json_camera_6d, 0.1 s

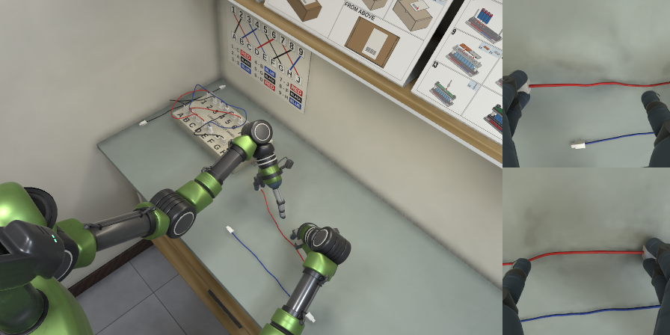R 156 262 1343, -5 55 83, 42 77 -48, 123, tips 0 -71 146, 12 70 146, -12 70 146. L 61 100 1436, 5 70 71, 49 60 -63, 123, tips 0 71 146, 12 -70 147, -12 -70 147. Base. Camera 1218, 0 -65 -76
{"right": {"position": [0.156, 0.262, 1.343], "rotation": [0.908, -0.321, 0.268, 0.415, 0.771, -0.483], "gripper": 0.123, "thumb": [0.000, -0.071, 0.146], "index": [0.012, 0.070, 0.146], "middle": [-0.012, 0.070, 0.146]}, "left": {"position": [0.061, 0.100, 1.436], "rotation": [0.871, -0.378, 0.314, 0.489, 0.602, -0.631], "gripper": 0.123, "thumb": [0.000, 0.071, 0.146], "index": [0.012, -0.070, 0.147], "middle": [-0.012, -0.070, 0.147]}, "base": [0.000, 0.000, 0.000]}

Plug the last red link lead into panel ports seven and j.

{"right": {"position": [0.155, 0.274, 1.354], "rotation": [0.908, -0.320, 0.269, 0.415, 0.772, -0.482], "gripper": 0.123, "thumb": [0.000, -0.070, 0.146], "index": [0.012, 0.069, 0.146], "middle": [-0.012, 0.069, 0.146]}, "left": {"position": [0.062, 0.100, 1.437], "rotation": [0.871, -0.378, 0.315, 0.489, 0.602, -0.631], "gripper": 0.123, "thumb": [0.000, 0.071, 0.146], "index": [0.012, -0.070, 0.146], "middle": [-0.012, -0.069, 0.147]}, "base": [0.000, 0.000, 0.000]}
